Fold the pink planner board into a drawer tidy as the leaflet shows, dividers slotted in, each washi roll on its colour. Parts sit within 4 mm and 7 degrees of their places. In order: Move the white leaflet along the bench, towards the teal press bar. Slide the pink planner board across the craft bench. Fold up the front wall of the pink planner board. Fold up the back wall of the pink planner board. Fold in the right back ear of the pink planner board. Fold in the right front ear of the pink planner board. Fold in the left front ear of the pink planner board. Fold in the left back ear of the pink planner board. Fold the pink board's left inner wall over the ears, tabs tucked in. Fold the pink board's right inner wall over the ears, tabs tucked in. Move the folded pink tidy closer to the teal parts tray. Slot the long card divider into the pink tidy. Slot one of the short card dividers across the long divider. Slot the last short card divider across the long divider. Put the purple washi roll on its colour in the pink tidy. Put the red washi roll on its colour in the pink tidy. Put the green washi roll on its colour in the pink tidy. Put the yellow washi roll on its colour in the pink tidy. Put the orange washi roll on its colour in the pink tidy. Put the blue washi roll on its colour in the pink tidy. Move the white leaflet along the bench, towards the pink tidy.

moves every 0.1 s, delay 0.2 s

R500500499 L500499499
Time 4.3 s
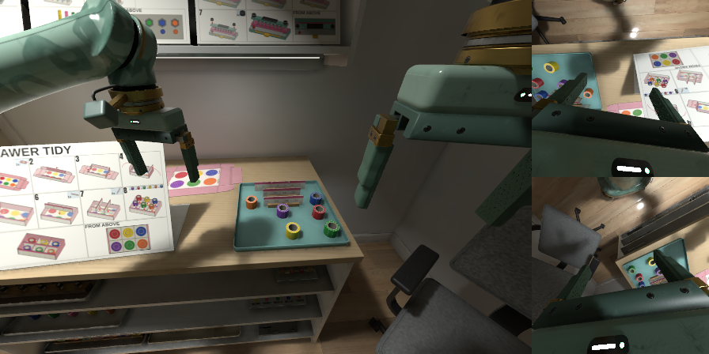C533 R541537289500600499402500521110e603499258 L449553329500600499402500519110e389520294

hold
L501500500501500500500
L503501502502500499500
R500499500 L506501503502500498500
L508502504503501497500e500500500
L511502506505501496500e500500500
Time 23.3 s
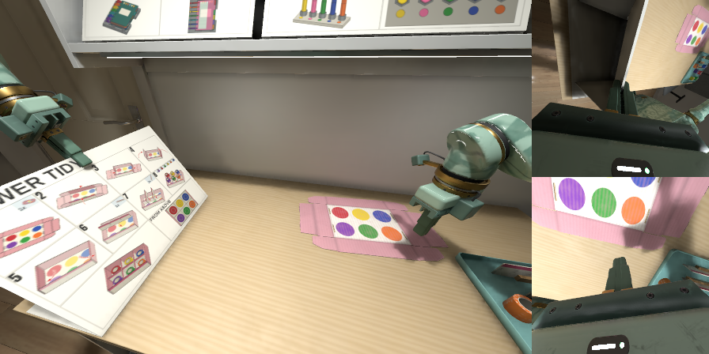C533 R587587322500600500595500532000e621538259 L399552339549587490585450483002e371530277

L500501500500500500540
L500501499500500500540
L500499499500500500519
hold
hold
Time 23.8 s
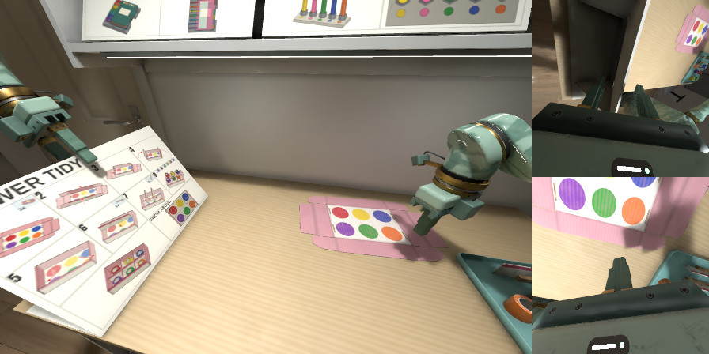C533 R587587322500600500595500532000e622538258 L399552339549587490585450483051e371531277

R500500500 L500499499500500501500
R499500502500502500500 L499496500502500507500
R498500504501504499500 L498493500503500513500
R498500505501505498500 L497490500503500515500
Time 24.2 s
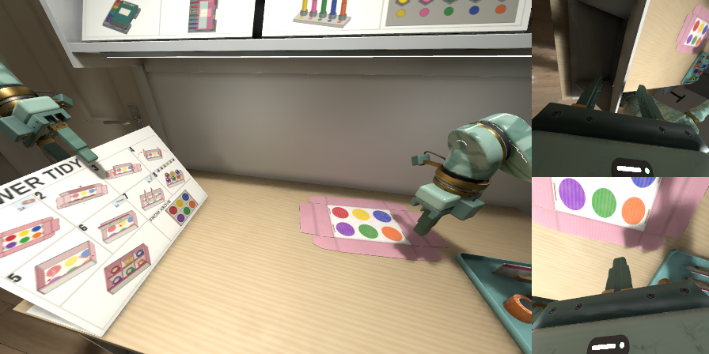C533 R587587322500600500595500532000e622538258 L399552339549587490585450483060e371530277

R498500505502506498500 L497490500503500515500
R498500505502506498500 L496490500503500516500
R498500505501505498500 L496490500503500516500e505483499
R499500506501505498500 L497489500503500516500
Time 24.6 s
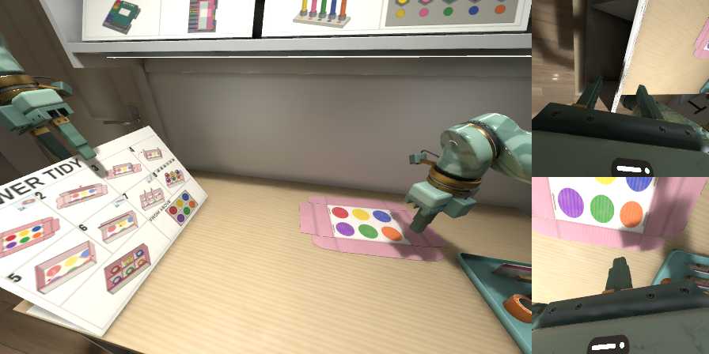C533 R587587324503600502597497525000e620538260 L398549340530595494593470482060e373526277

R498500506502505498500 L497487500503500515500
R498500505502505498500 L498479500502500511500
R498500505502505498500 L503472498501501507500
R498500505502506498500 L521478489
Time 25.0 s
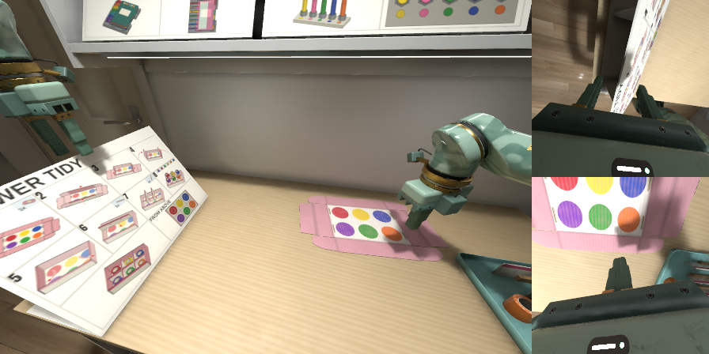C533 R586587327506600503598494517000e619538263 L396544340507600499598493481060e375520277

R498500505502506498500 L539488480501500501500
R498500505502505498500 L548497477
R498500505502505498500 L549503479500501500500
R498500505502505499500 L540507484499507499500
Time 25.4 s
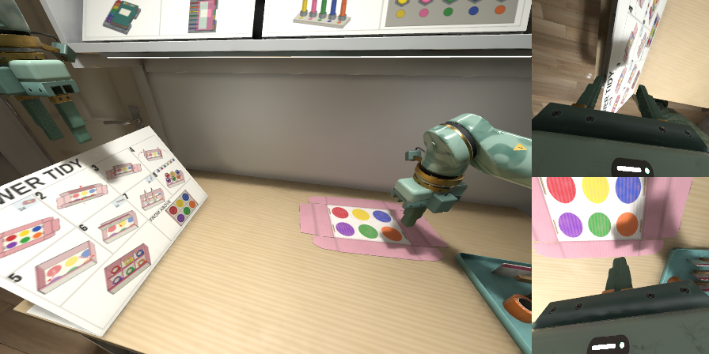C533 R585587329509599505599490508000e617538265 L405536336500600500598500480060e378513277

R498500506502505499500 L530508488499514499500
R498499506502505498500 L524509491499518499500
R498499505502505498500 L523509493500519499500
R498500505502505498500 L522510493500519499500
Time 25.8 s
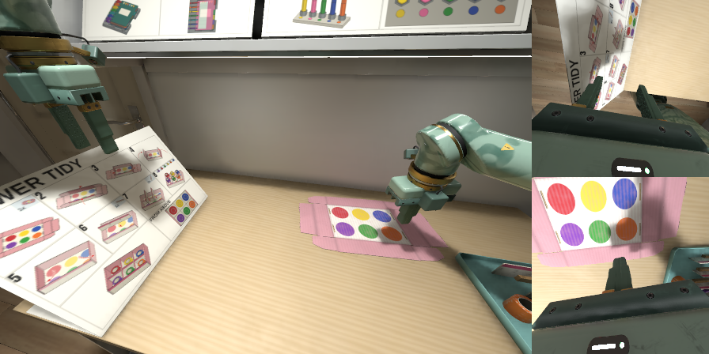C533 R584588332512599507599488501000e615538266 L422538329499600500595501470060e379515280

R498500505502505498500 L522510493500518499494
R498500505502505499500 L521510493500518499500
R498500505502505499500 L521510493500519500494
R498500505503505498500 L522510493500519500500
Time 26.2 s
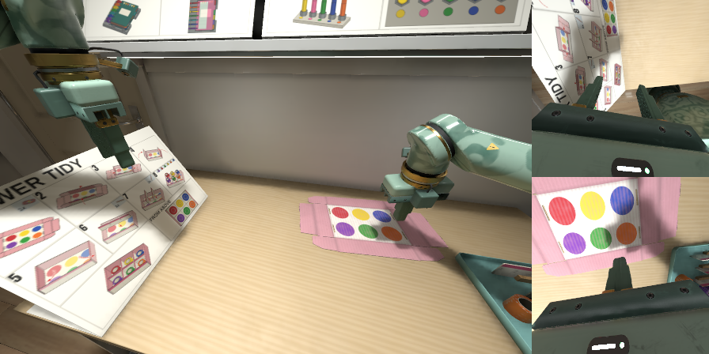C533 R583588334516598509599485493000e613538269 L432542326500600500583500445054e381516283

R498499505503506498500 L522510494500519499494
R498499505502506499500 L521511494500519499500
R498500506502505499500 L520511493500518500495
R498500505503505498500 L520511493500518500500
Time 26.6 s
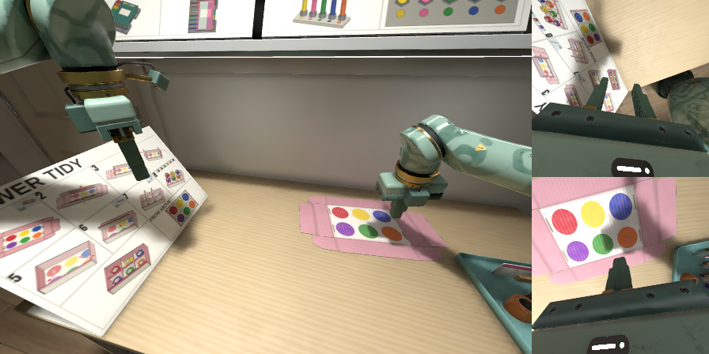C533 R582588337519598511597483484000e612538270 L441547324500600500564500423042e383517287

R498500505503505498500 L521511493500519500495
R498499505502505499500 L520512494500519499500
R498500505502505499500 L520513494500519499494
R497500505503505499500 L519514494500518500500
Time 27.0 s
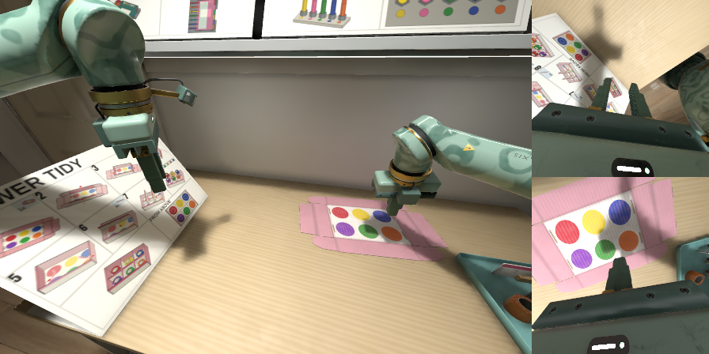C533 R582588339522597513596482477000e610538272 L449552321499600500543500410032e387517291

R498500505503505499500 L518515493500518500495
R498499506503505498500 L518515493500519499500
R498500505503505498500 L518515494500519499495
R498500505503505499500 L517516494500518500500
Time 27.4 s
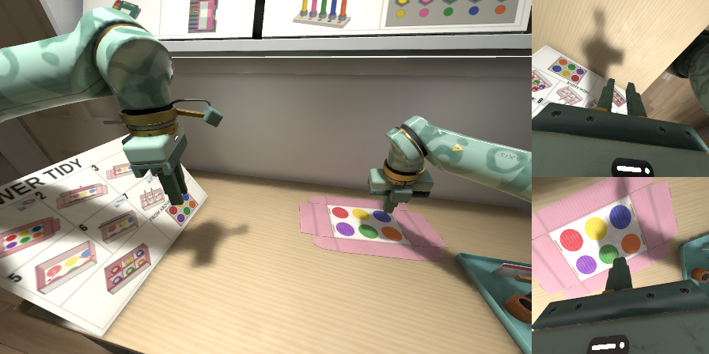C533 R581588342524596515593481468000e608539274 L458559318499600500513500401021e391519296

R498500505502505499500 L516517493500519500494
R498500505502505499500 L516516493500519500500
R498499505503504499500 L516516494500518500497
R499499503502503499500 L516516494500518499500
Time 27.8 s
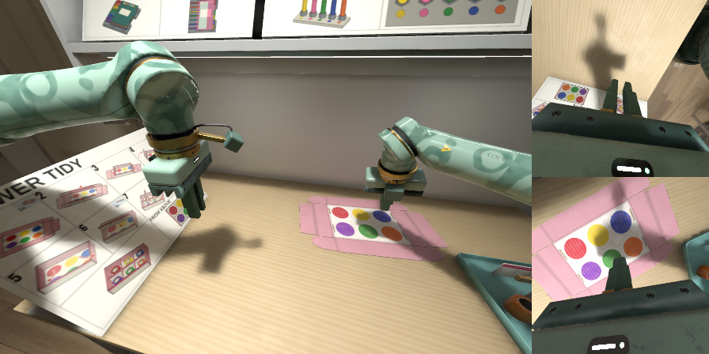C533 R580589344528595516590481460000e605539276 L466566316499600500484500401010e396521300

L516517494500519499495
L516517494500519500500
L516516494501517500500
L510509496501510499500
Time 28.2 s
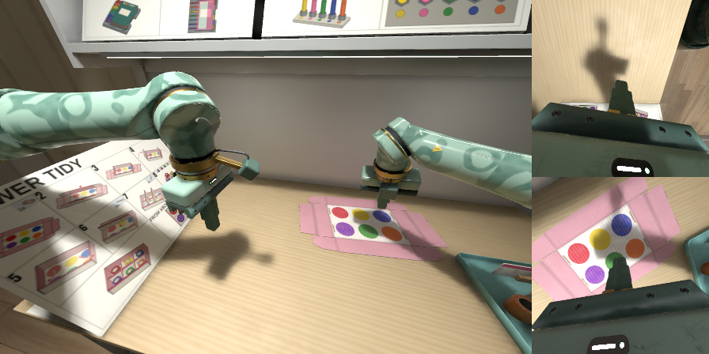C533 R580589346530594517587481455000e604539277 L473573314500600500457500410000e401523304

hold
hold
L499500499500500500500
L500500499
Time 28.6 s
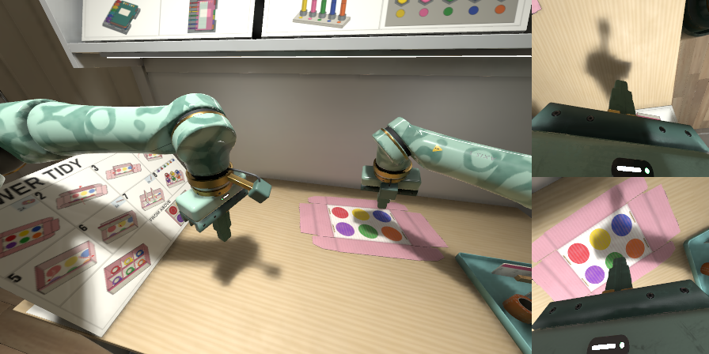C533 R579589346530594517587481455000e604539277 L477578312500600500442500418000e405524307

hold
B500498503
B499489510
B497478520
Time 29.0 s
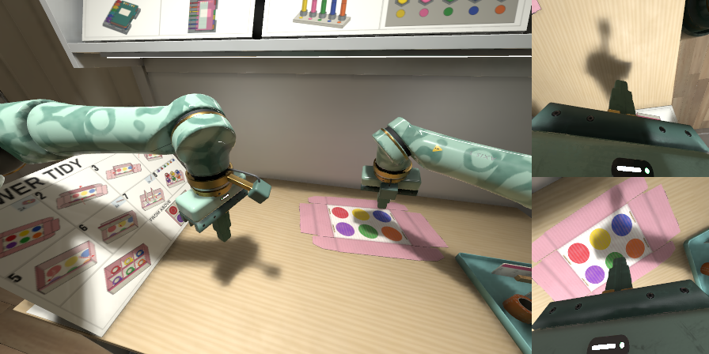C533 R579589346530594517587481455000e604539277 L477578312500600500442500418000e405524307

B495467530
B494458539
B494451545
B494448548
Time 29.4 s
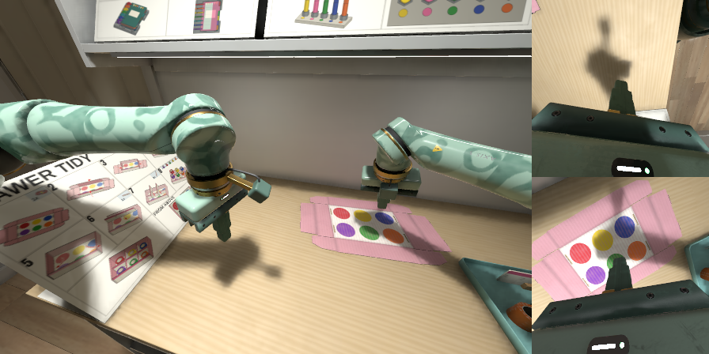C533 R580589346530594517587481455000e605539278 L477578312500600500442500418000e405524304

B494446550
B494448547
B495452544
B495460537
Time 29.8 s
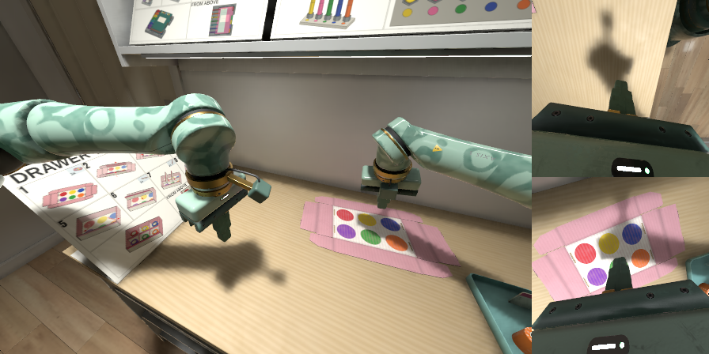C533 R579589346530594517587481455000e604539277 L477578312500600500442500418000e404525307

B496469528
B497480518
hold
hold
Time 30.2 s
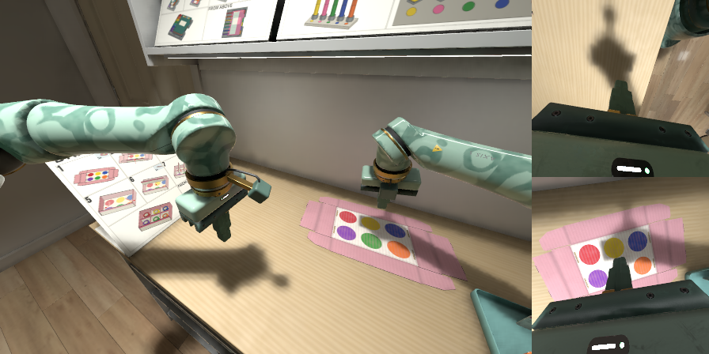C533 R579589346530594517587481455000e604539277 L477578312500600500442500418000e404524307

hold
hold
R501501499
R501510499
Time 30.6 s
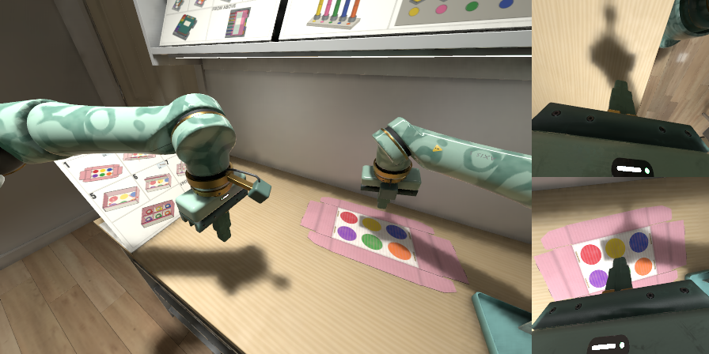C533 R580589346530594517587481455000e604539277 L477578312500600500442500418000e405524307

R502520498
R503524498
R504525498
R503524498
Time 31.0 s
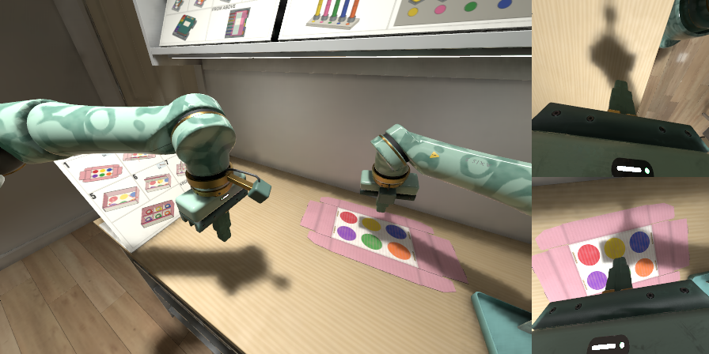C533 R580593346530594517587481456000e605542277 L477578312500600500442500418000e405524307

R503524498
R502522499
R502519499e501505499
R501515499e500502500
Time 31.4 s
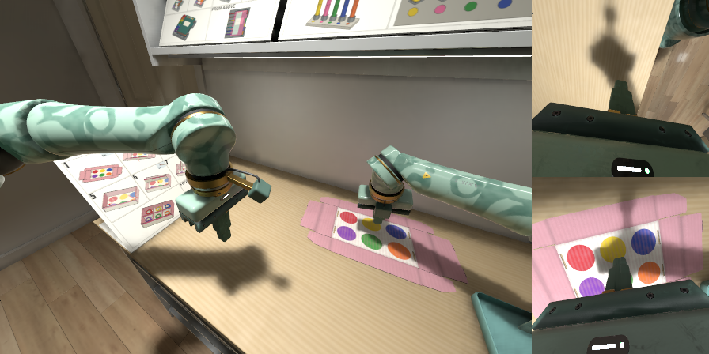C533 R581604345530594517587481456000e606548276 L477578312500600500442500418000e405524307

R500511499
hold
hold
R500501499
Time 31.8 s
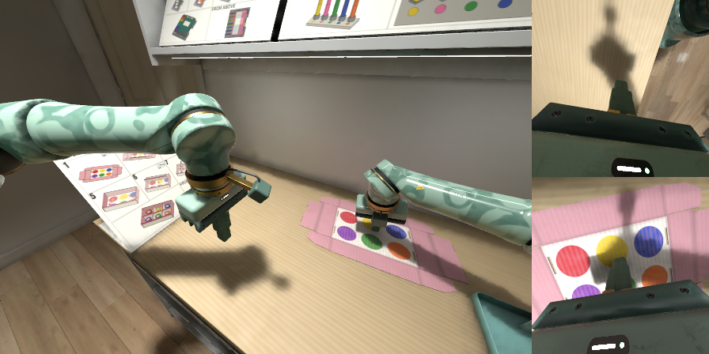C533 R582611345530594517587481455000e606550276 L477578312500600500442500418000e405524307

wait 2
R491501494
R481501489
R477501486
R477502486
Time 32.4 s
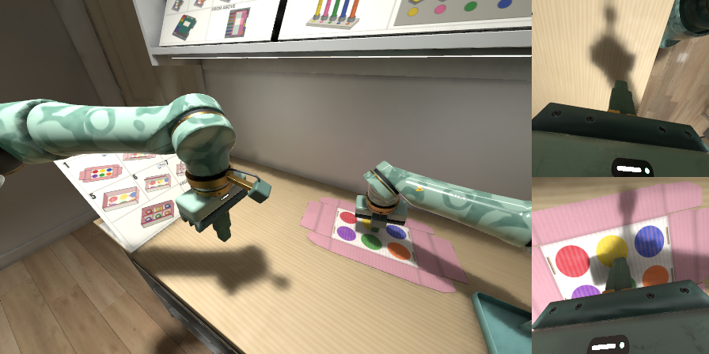C533 R581611344530594518587481455000e606550276 L477578312500600500442500418000e405524307

R478501486
R478501486
R477502486e494497504
R477502486e493494505
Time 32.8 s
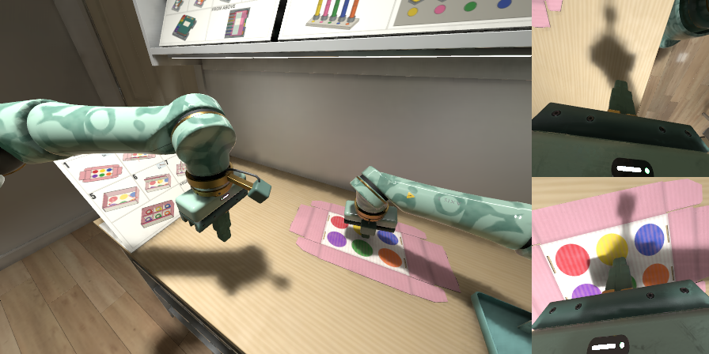C533 R571611338530594518587481455000e604550277 L477578312500600500442500418000e405524307

R477501486e492495506
R478501486e492498506
R478501486500500501500
R478501486
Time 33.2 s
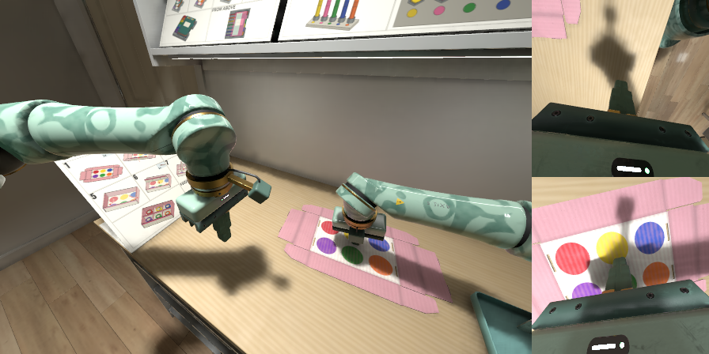C533 R563612334530594518587481455000e601548280 L477578312500600500442500418000e405525307

R477501486
R477501487
R478501486e487497508
R478502486e486493508
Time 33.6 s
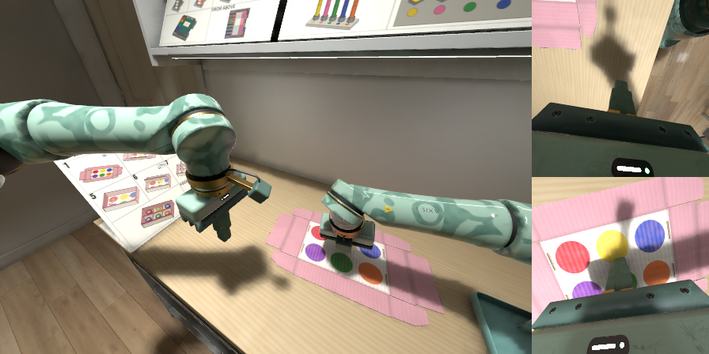C533 R553611328529594518587481455000e598548282 L477578312500600500442500418000e405525307

R478502487
R478501486
R478502487
R479502487
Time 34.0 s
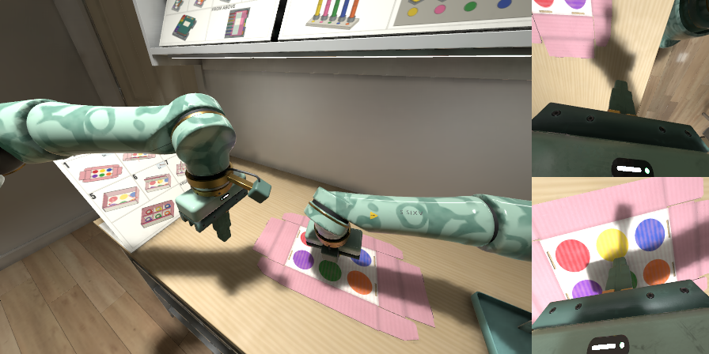C533 R543611322530594518587481455000e592546285 L477578312500600500442500418000e405524307

R487502492
R495502496
hold
hold
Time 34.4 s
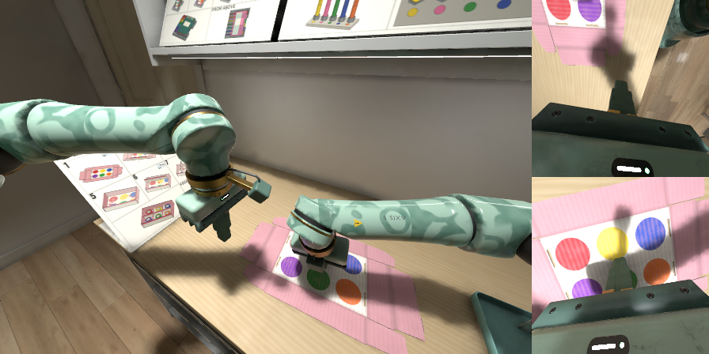C533 R535611317530594518587481455000e587546288 L477578312500600500442500418000e405524307

R500501500
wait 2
R500494500492501506500 L518507488498507501500
R500488500485501512500 L537514476496514501500
R502488501481501516500 L546517472496516502500
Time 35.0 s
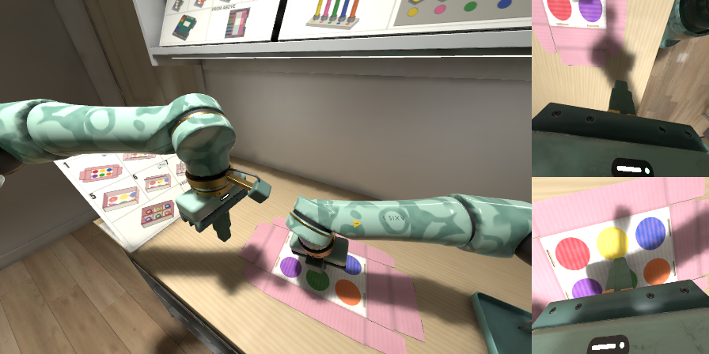C533 R535611317529594518587481455000e587546288 L477578312500600500442500418000e405524307

R500490501480501517500 L545517471496516501500
R500491502479502518500 L544517470495516501500
R500493502479502518500 L543517471495516500500
R501493503479501518500 L542518472495516500500
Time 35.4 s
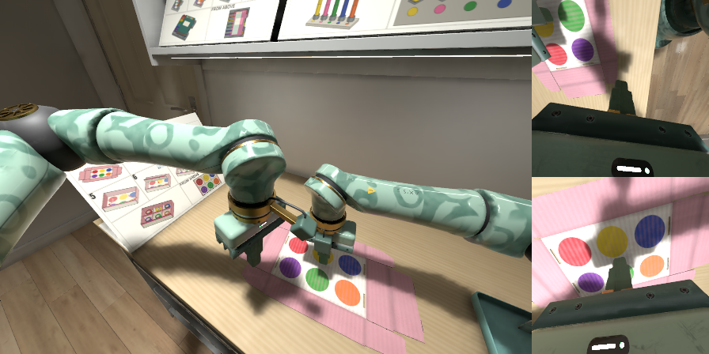C533 R535607317509599491590488458000e592548285 L495585301497600495426494433000e424527314

R501493503480501517500 L539519475495515499500
R500495502488501511500 L531522480496513499500
L522526485497511499500
L513525491497509499500
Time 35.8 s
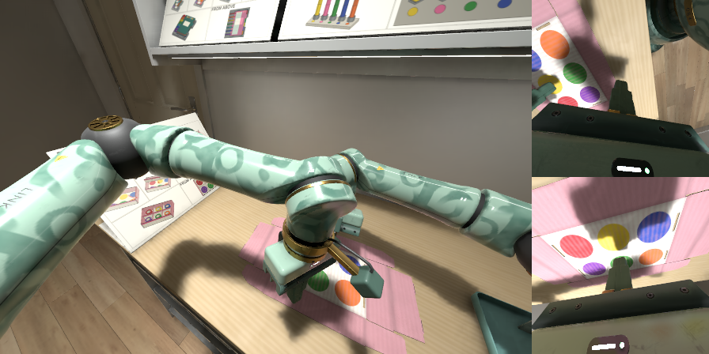C533 R535604318483590461591499458000e591552285 L512593290494599488413489453000e446532316

L506522495497507499500
L501513498
L500504499500501499500
hold
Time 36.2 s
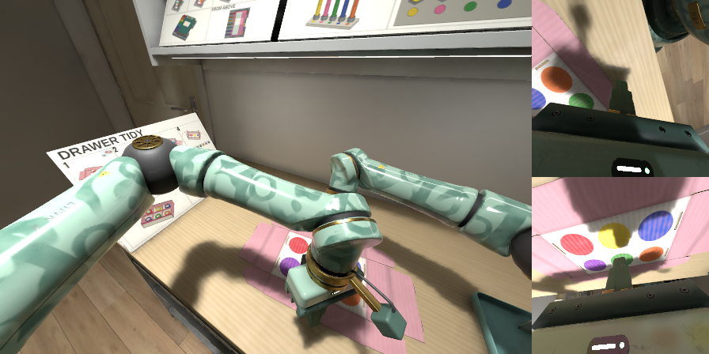C533 R535603318480588458590501457000e591552285 L519603285492598484407487466000e455539316

L500500500
hold
hold
hold
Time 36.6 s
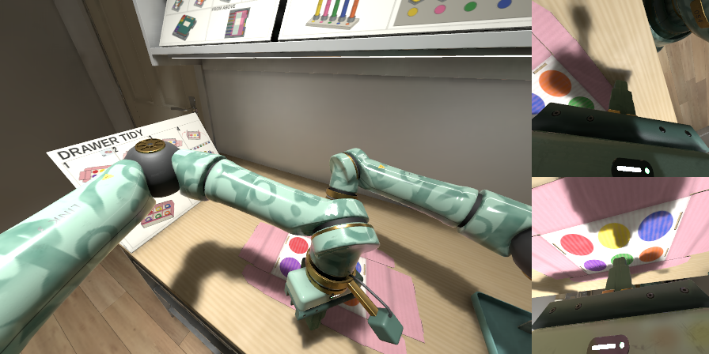C533 R535603318480588458590501457000e591552285 L519605285493599484406488467000e455539316

hold
hold
R500500499499500500500
R501500499
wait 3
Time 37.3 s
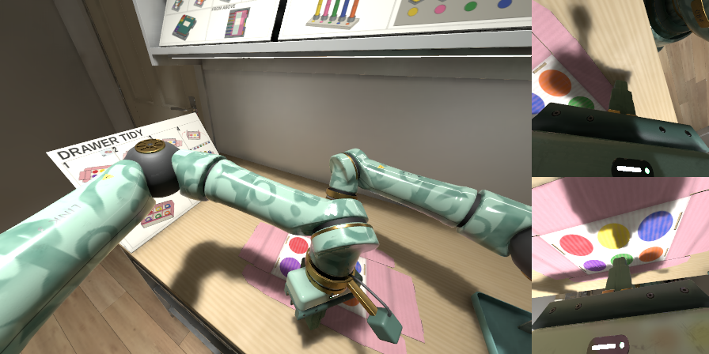C533 R535604318480588457590500457000e591552285 L519605285493599484406488467000e455539316

R498511500 L497509500
R498522500 L495517500
R498522500 L496518500
R500516500 L498514500
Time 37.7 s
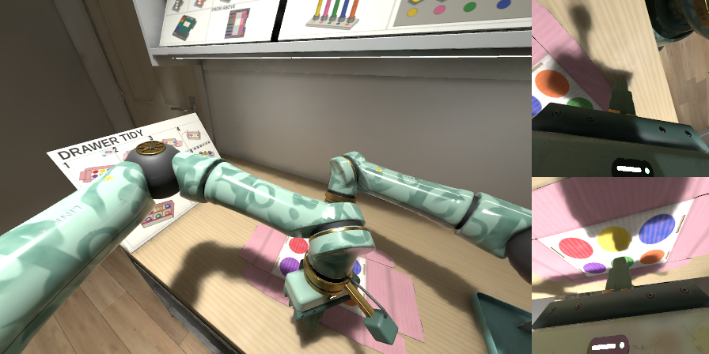C533 R535607318480588457590500457000e591553286 L518607285493599484406488467000e454540316

R500508500 L500507499
hold
hold
hold
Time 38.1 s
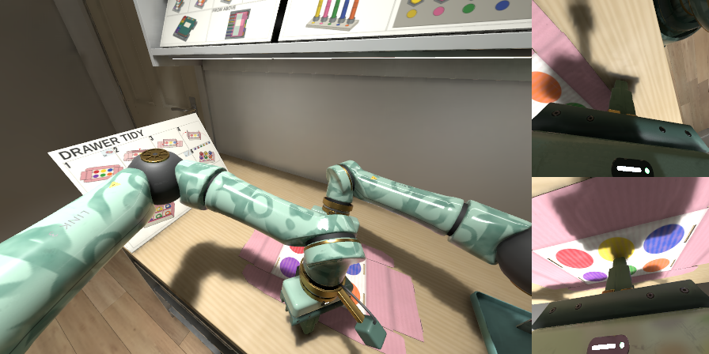C533 R535611319479588457590500457000e590557286 L518612286493599485406488467000e454544317

hold
L501501502
L503501505
L503500506
L503500505
L501498503
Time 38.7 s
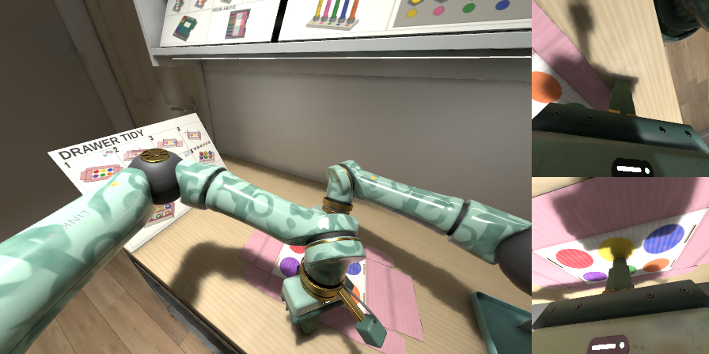C533 R535611319479588457590500457000e590557286 L518612286493598484406488467000e454544317

L501496502
L501494502502500499500
L501493503505500498500
L502492503507500497500
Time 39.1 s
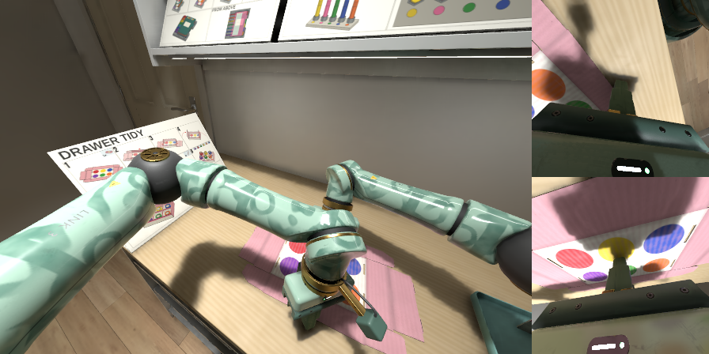C533 R534611319479588457590500457000e590557286 L519611287493598484406488467000e454543317

L502491504508500496500
L503491505509500495500
L503490507510500495500
L504490508510500495500
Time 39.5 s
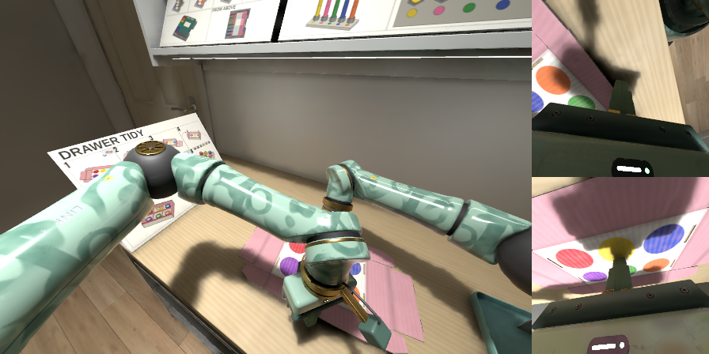C533 R534611319479588457590500457000e590557286 L519609288496600493406494466000e454540316

L504491509511499495500
L505492510510499495500
L505493510509499496500
L505495511505493496500
